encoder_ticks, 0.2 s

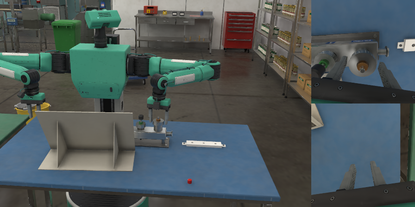R joints 105 65 -105 132 -87 84 -113, 422 -271 971, 0 1 -100, 0 -100 -1, 33. L joints 98 81 -97 132 91 -89 -143, 403 370 966, 0 0 -100, 24 97 0, 71. Torso joints 612. Base. Camera 1963 462 1634, -94 -7 -34, -8 100 2
3239,2784,853,3553,1062,3005,758,33,3158,2974,941,3552,3079,1034,420,71,612,0,0,2048

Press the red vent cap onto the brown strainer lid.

3239,2784,853,3553,1062,3005,758,33,3160,2975,943,3552,3082,1031,425,71,612,0,0,2048
